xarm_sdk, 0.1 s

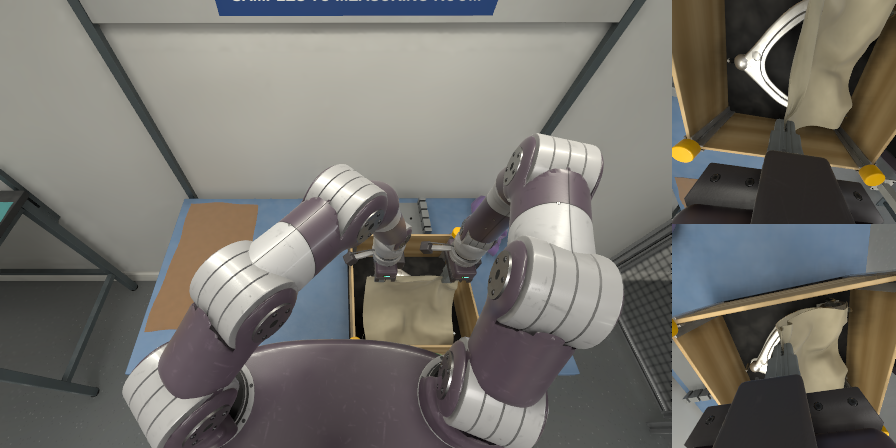R 368 -299 173, -1 1 -100, -100 0 1, 2. L 371 -119 173, 0 1 -100, -100 1 0, 3. Base. Head 0 56. Camera 14 -2 956, 56 0 -83, 0 -100 0
right.set_servo_cartesian([368.2, -299.1, 173.2, 179.6, 0.5, -90.2])
right.set_gripper_position(20)
left.set_servo_cartesian([371.1, -118.8, 173.4, 180.0, 0.3, -90.5])
left.set_gripper_position(24)
base.move(0.0, 0.0, 0.0)
head.move(0.0, 56.0)

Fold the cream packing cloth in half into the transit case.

right.set_servo_cartesian([383.5, -299.0, 159.5, 179.8, 0.5, -90.2])
right.set_gripper_position(0)
left.set_servo_cartesian([387.2, -118.8, 160.2, 180.3, 0.2, -90.5])
left.set_gripper_position(17)
base.move(-0.1, 0.1, 0.0)
